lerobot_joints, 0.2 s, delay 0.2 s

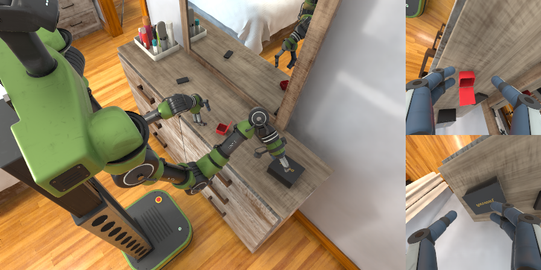R joints 6 20 107 -60 -106 -101, 572 -407 1145, 24 -33 -92, 33 91 -24, 60, tips 0 -39 146, 12 39 146, -12 38 147. L joints -31 0 118 -36 -72 -117, 530 26 1059, 37 -20 -91, 84 49 24, 65, tips 0 42 145, 12 -40 147, -12 -40 147. Torso joints 753. Camera 46 -589 2055, 33 45 -83, 78 -63 -2
{"right_j1.pos": 6.1, "right_j2.pos": 20.4, "right_j3.pos": 106.8, "right_j4.pos": -60.5, "right_j5.pos": -106.3, "right_j6.pos": -101.3, "right_grip.pos": 48, "right_thumb_x.pos": 0.0, "right_thumb_y.pos": -39.0, "right_thumb_z.pos": 145.7, "right_index_x.pos": 11.5, "right_index_y.pos": 39.2, "right_index_z.pos": 146.4, "right_middle_x.pos": -11.5, "right_middle_y.pos": 37.6, "right_middle_z.pos": 146.8, "left_j1.pos": -31.1, "left_j2.pos": -0.3, "left_j3.pos": 118.0, "left_j4.pos": -36.3, "left_j5.pos": -72.3, "left_j6.pos": -117.0, "left_grip.pos": 52, "left_thumb_x.pos": 0.0, "left_thumb_y.pos": 41.7, "left_thumb_z.pos": 145.5, "left_index_x.pos": 11.5, "left_index_y.pos": -40.5, "left_index_z.pos": 146.7, "left_middle_x.pos": -11.5, "left_middle_y.pos": -40.5, "left_middle_z.pos": 146.7, "t1.pos": 752.7}

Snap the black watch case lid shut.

{"right_j1.pos": 5.9, "right_j2.pos": 20.6, "right_j3.pos": 108.4, "right_j4.pos": -61.2, "right_j5.pos": -107.4, "right_j6.pos": -103.0, "right_grip.pos": 48, "right_thumb_x.pos": 0.0, "right_thumb_y.pos": -39.3, "right_thumb_z.pos": 145.8, "right_index_x.pos": 11.5, "right_index_y.pos": 38.2, "right_index_z.pos": 146.4, "right_middle_x.pos": -11.5, "right_middle_y.pos": 37.7, "right_middle_z.pos": 146.6, "left_j1.pos": -31.1, "left_j2.pos": -0.2, "left_j3.pos": 117.9, "left_j4.pos": -36.2, "left_j5.pos": -72.5, "left_j6.pos": -117.1, "left_grip.pos": 52, "left_thumb_x.pos": 0.0, "left_thumb_y.pos": 42.4, "left_thumb_z.pos": 145.4, "left_index_x.pos": 11.5, "left_index_y.pos": -40.7, "left_index_z.pos": 146.7, "left_middle_x.pos": -11.5, "left_middle_y.pos": -40.7, "left_middle_z.pos": 146.8, "t1.pos": 752.7}
